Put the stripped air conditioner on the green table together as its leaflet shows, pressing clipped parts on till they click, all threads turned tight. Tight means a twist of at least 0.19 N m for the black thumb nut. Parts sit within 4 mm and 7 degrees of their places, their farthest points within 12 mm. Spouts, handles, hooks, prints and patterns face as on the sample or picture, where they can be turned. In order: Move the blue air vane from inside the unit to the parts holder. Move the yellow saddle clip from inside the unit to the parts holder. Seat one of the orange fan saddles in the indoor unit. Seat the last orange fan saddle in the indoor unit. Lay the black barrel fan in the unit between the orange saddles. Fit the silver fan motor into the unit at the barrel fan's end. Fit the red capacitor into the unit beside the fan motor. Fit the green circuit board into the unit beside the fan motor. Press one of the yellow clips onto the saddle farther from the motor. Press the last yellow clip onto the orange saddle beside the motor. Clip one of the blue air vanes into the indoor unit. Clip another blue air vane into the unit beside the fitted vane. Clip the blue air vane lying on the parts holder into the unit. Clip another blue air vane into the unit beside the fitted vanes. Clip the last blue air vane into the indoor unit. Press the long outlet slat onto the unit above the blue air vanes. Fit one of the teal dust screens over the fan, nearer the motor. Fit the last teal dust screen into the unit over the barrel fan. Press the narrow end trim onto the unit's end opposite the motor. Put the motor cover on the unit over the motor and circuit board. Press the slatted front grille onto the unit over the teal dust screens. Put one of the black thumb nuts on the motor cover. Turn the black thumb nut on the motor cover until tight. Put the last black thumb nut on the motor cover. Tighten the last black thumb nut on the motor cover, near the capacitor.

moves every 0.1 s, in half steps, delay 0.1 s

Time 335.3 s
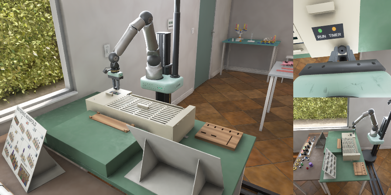C523 R445641617500600500435500576026e503521650

R500500500500606500500e527512471
R500500500500606500500
R500500500500606500500
R500500500500606500500
R500500500500606500500e531520465
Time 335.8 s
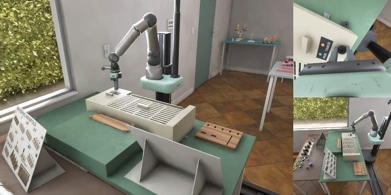C523 R445641617500600500532500595026e510525642

R500500500500606500500
R500500500500608500500
R500500500500608500500
R500498500500606500500e531532461
R500498500500606500500
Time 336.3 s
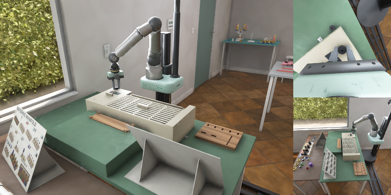C523 R445641617500600500598500520026e519533631

R500498500500606500500
R500498500500606500500
R500498500500606500500e527544461
R500498500500602500500
R500498500500588500500
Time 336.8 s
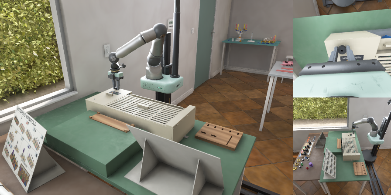C523 R445641617500600500568500427026e527544621

R500498500500568500512
R500498500500538500500
hold
hold
hold
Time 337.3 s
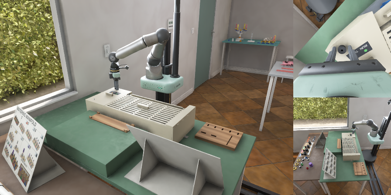C523 R445641617500600500532500405038e528548618

hold
R500500500500472500500
R500500500500442500500e491480516
R500500502500418500500
R500500500500402500500
R500500500500396500500
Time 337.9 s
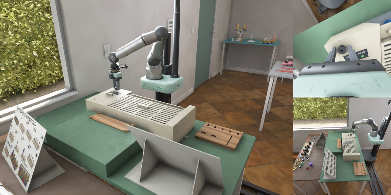C523 R445641617500600500574500432038e525541624

R500500500500394500500
R500500500500394500500e475464535
R500500500500394500500
R500500500500394500500
R500498502500394500500
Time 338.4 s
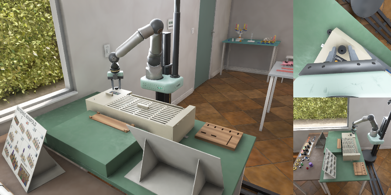C523 R445641617500600500596500528038e517530634

R500500500500394500500e473476533
R500500500500394500500
R500500500500392500500
R500500500500394500500
R500500500500394500500
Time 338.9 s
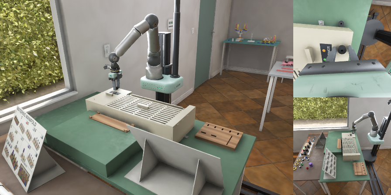C523 R445641617500600500525500597038e509524644

R500500500500394500500
R500500500500394500500e479490521
R500500500500394500500
R500500500500394500500
R500500502500394500500
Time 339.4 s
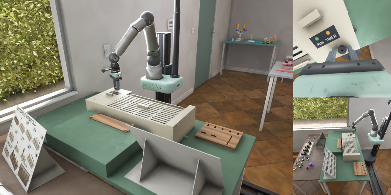C523 R445641617500600499430500571038e502521651

R500500500500394500500
R500500500500394500500
R500500500500394500500
R500498500500394500500e488498512
R500498500500394500500
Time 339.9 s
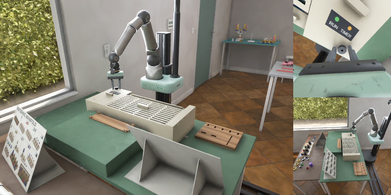C523 R445641617500600500403500476038e497519657

R500500498500392500500
R500502500500392500500
R500502500500394500500
R500500500500394500500
R500498500500398500500
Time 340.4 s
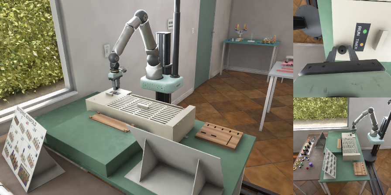C523 R445641617500600500471500404038e492519661

R500500500500412500500
R500500500498432500500
R500500500498462500500
hold
hold
